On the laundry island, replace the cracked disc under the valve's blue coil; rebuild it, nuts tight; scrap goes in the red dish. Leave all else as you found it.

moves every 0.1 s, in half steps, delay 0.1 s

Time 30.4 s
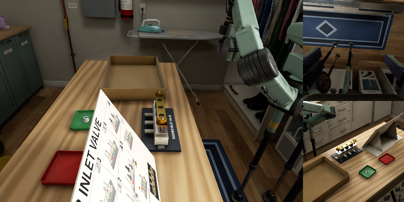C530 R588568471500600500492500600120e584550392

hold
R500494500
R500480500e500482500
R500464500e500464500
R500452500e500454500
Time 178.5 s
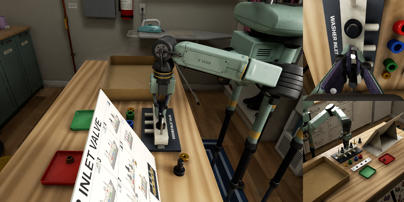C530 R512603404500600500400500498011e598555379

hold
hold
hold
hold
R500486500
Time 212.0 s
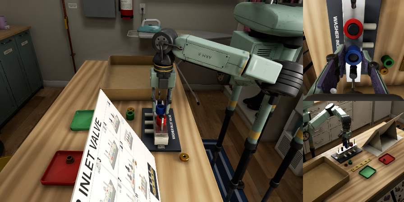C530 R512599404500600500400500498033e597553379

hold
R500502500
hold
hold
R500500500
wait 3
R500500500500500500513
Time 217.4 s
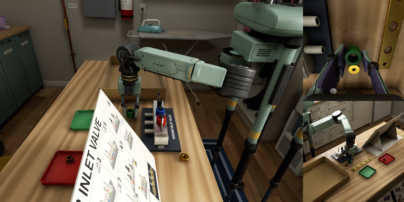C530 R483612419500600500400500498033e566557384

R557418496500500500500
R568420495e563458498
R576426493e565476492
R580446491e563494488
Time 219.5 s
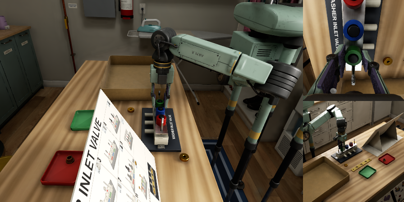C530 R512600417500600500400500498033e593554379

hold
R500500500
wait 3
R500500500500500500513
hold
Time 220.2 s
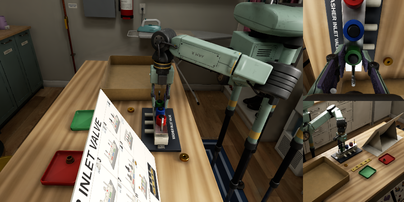C530 R512600417500600500400500498033e593555379

hold
hold
R500490500
R500462500
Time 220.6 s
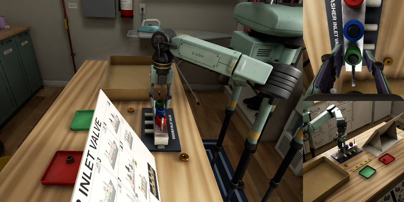C530 R512600417500600500400500498046e593555379

R496444499
R487450498
R467468494500500500497
R445490488
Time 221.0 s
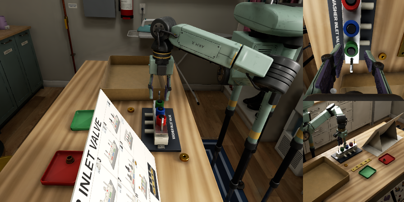C530 R510590416500600500400500498046e591551380

R426510483
R415526481
R409538479
R411544480
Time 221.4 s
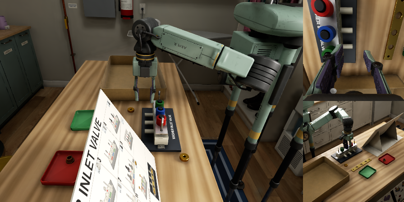C530 R497592413501600500400501498043e579551382

R411548480
R415552481
R415556481
R424558482
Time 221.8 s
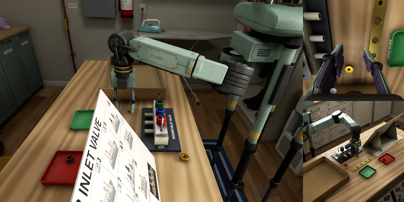C530 R478601409501600500400501498043e564557385

R433554484
R449544488
R467530494
R485514497
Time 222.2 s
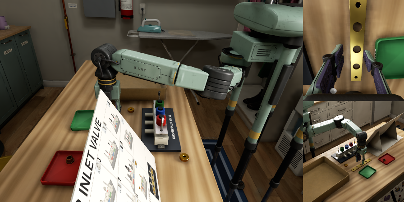C530 R464613406501600500400501498043e552563389

hold
hold
hold
hold
R500510500
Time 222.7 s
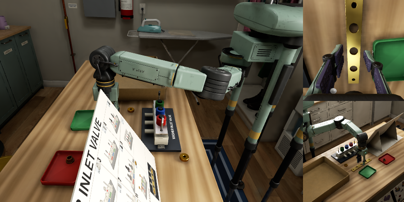C530 R463614405500600500400500498043e551564390

R500518500
R501524498
R501520498
R500512500
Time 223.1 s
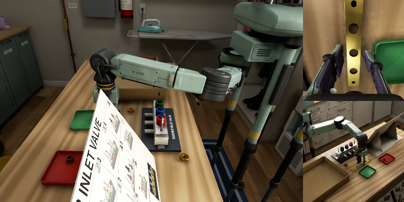C530 R463617405500600500400500498043e551565389

hold
hold
R500500500500500500480
hold
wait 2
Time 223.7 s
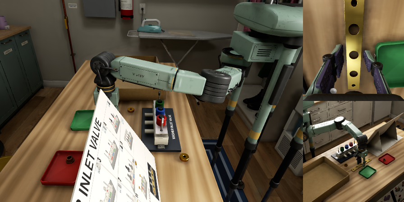C530 R463618405500600500400500498043e551566389

hold
hold
hold
hold
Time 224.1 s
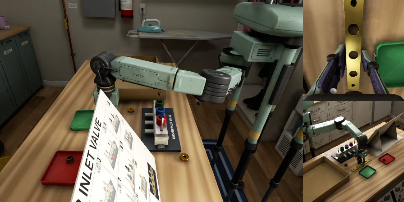C530 R463618405500600500400500498032e551566389

hold
hold
hold
hold
R500490500
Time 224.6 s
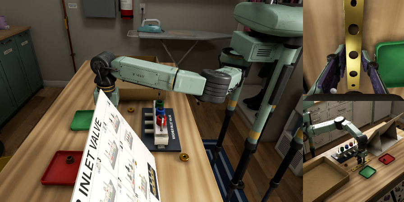C530 R463618405500600500400500498032e551566389

R503478500
R517454500
R536434498
R558420498
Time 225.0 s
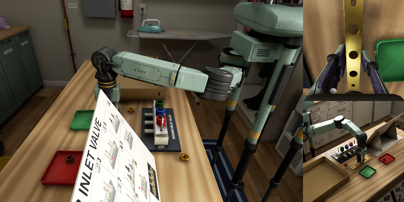C530 R465612405500600500400500498032e552564389

R576416498
R587420496
R591428497
R596436497
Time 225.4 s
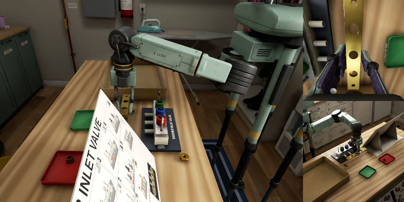C530 R479598405499600499400499498032e565555385

R598442497
R604454496
R604470496e591488489
R583492498e576498490
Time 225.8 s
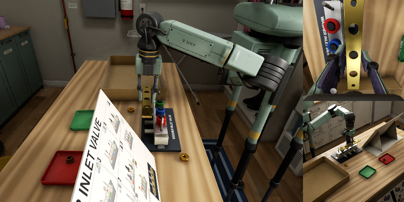C530 R502585404499600499400499498032e584550382

R557506499e553504494
R530508499
hold
hold
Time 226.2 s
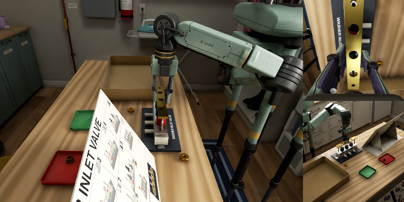C530 R513586404500600500400500498032e596550381

hold
hold
R500502500
R500506500
R500508500
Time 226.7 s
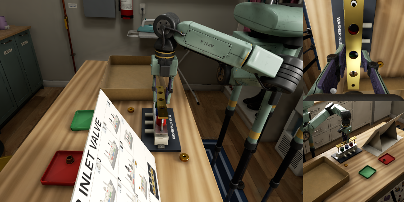C530 R512586404500600500400500498032e596550380

R501508498
R501510498
R500510500
R500510500
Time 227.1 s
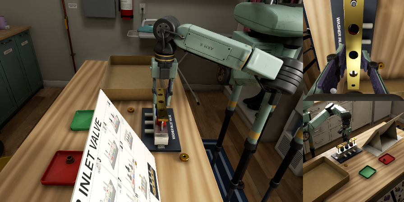C530 R513588404500600500400500498032e596552380

R500508500
R500508500
R500510500
R502510501
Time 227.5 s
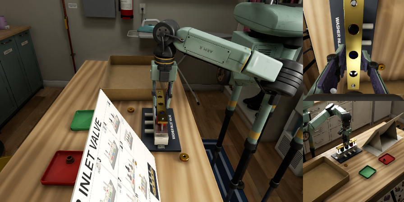C530 R512591404500600500400500498032e596553380

R502510501
R500510500
R500510500
R500506500
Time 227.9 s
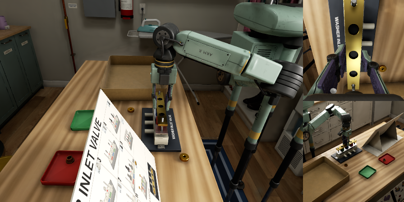C530 R513594404500600500400500498032e597554379

R500502500
hold
hold
R500498500
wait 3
R500500500500500500512
hold
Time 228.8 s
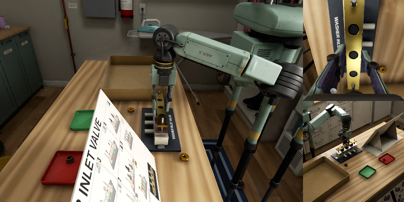C530 R512595404500600500400500498032e597554379

hold
hold
hold
hold
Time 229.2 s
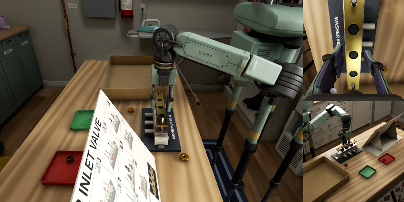C530 R512595404500600500400500498044e597554379

R500496500
R500486500
R495476504500500500496
R484468516
R468470531
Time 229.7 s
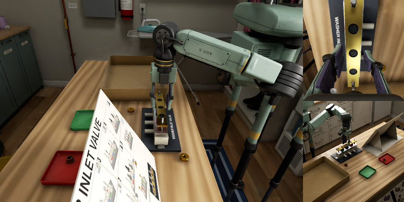C530 R512592404500600500400500498042e596553379

R447482550
R430498563
R425518570
R428536566
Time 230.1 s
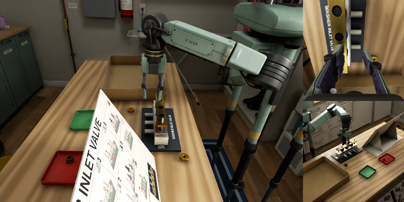C530 R502588413500600500400500498040e584549382

R436552558
R441566554
R450578545
R462576536
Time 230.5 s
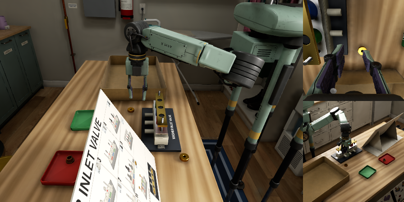C530 R488598426501600500400501498040e567551386

R476562522
R486542512
R494522505
hold
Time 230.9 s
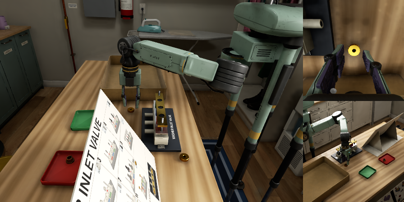C530 R482611432501600500400501498040e560557387

hold
hold
hold
R501514498
R503526500
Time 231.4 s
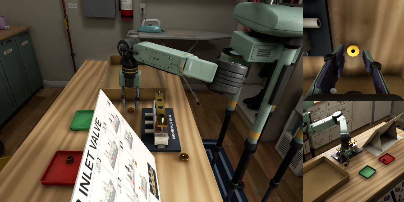C530 R482612432500600500400500498040e560557387

R502530501
R500524500
R500514500
hold
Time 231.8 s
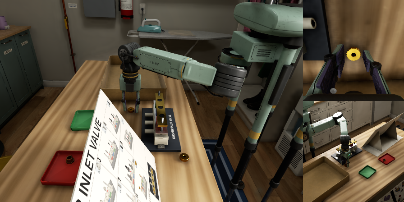C530 R482617432500600500400500498040e560559386

R500500500
R500500500500500500483
hold
hold
hold
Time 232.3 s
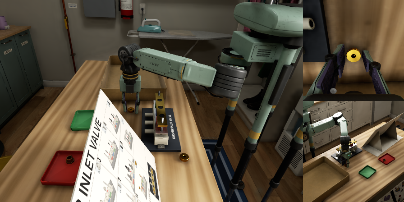C530 R482618432500600500400500498038e560560386

hold
hold
R500500500500500500494
hold
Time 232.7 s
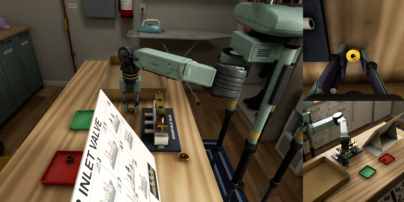C530 R482618432500600500400500498028e560560386

hold
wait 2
R500490500
R500480500500496500500
R501470498500472500500
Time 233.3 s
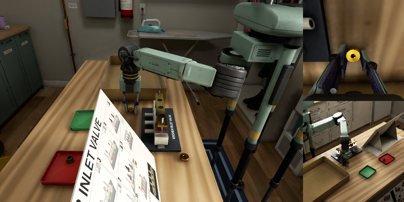C530 R482617432500600500400500498027e560559386

R503466500500444500500
R506458499500418500500e509478504
R511452498500400500500e512476504
R518450496500394500500e514488498
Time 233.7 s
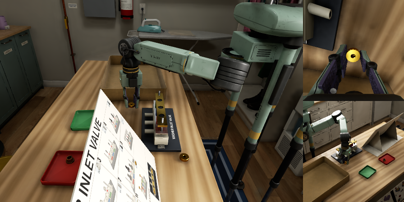C530 R482611432500600500405500470027e561555387

R522448496500392500500e520480500
R528450495500392500500e522486496
R531452495500392500500e526478499
R533454495501390498500e528486495
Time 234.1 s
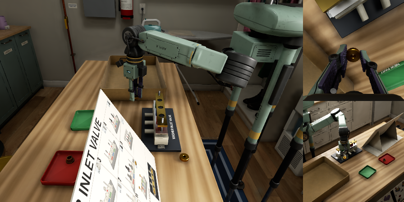C530 R487599431500600500461500408027e565551387

R536456494501392498500e533478499
R539458494501390498500e532486496
R542462493500392500500e535484496
R545468493500392500500e534498490
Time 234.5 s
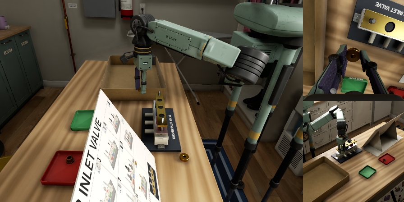C530 R494591430500600500530500405027e572547386

R546472491501392498500e531506488
R546482491501390498500e528514485
R543490492501388498500e531510488
R537502492501390498500e531506491
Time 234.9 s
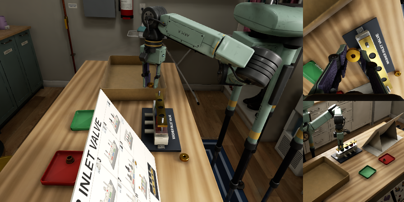C530 R504584428499600500593501464027e580548384

R531508495501396498500e527504493
R521512498500410497500e519504494
R514512498500428500500e511506495
R507508500500458500500e505508496
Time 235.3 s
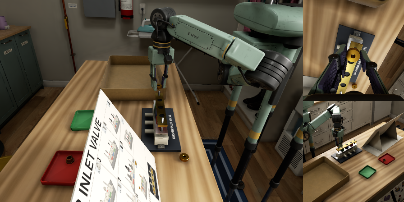C530 R511585427500600500595500530027e586549382

R503502500e501504498
Re498502499
R500498500500500500500
hold
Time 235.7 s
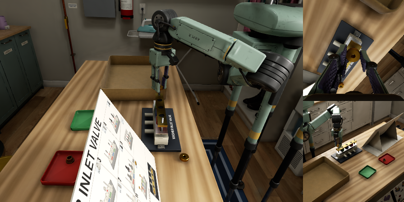C530 R512586427500600500585500553027e586550382

hold
R500502500
R500506500
R500508500
R500506500
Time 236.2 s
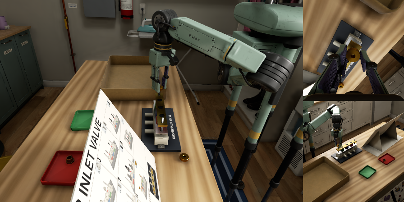C530 R512586427500600500585500553027e586550381

R500506500
R500506500
R500506500
R500508500
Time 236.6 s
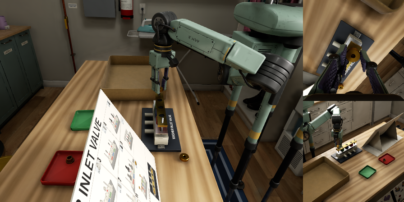C530 R512588427500600500585500553027e586550381

R500510500
R500510500
R500510500
R500510500
